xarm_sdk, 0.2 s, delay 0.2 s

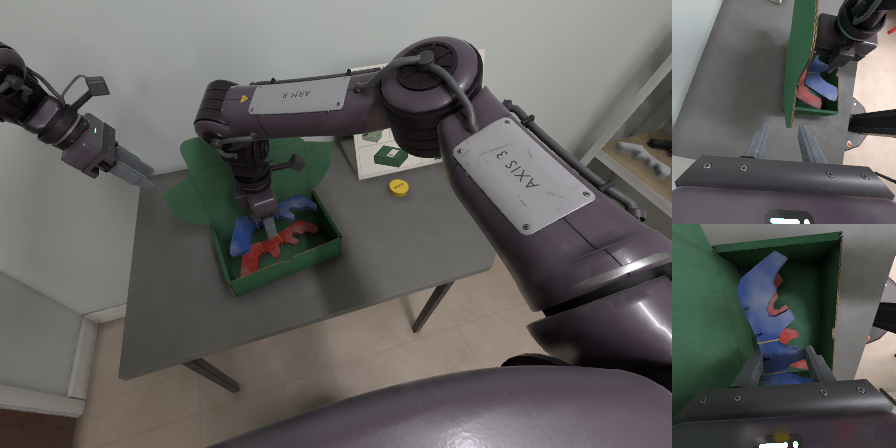R 564 5 118, 0 0 -100, -99 -15 0, 58. L 636 203 243, -2 -46 -89, -98 -16 10, 40. Base. Head -17 53. Camera 129 -20 649, 57 -18 -80, -30 -96 0
right.set_servo_cartesian([563.9, 5.2, 118.2, 179.8, 0.0, -81.2])
right.set_gripper_position(447)
left.set_servo_cartesian([636.3, 202.8, 243.4, 173.5, -26.7, -78.1])
left.set_gripper_position(309)
base.move(0.0, 0.0, 0.0)
head.move(-17.2, 52.7)

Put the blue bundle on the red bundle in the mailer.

right.set_servo_cartesian([565.4, 7.3, 67.1, 179.8, 0.0, -81.2])
right.set_gripper_position(344)
left.set_servo_cartesian([636.2, 202.8, 243.5, 173.6, -26.6, -78.1])
base.move(0.0, 0.1, 0.0)
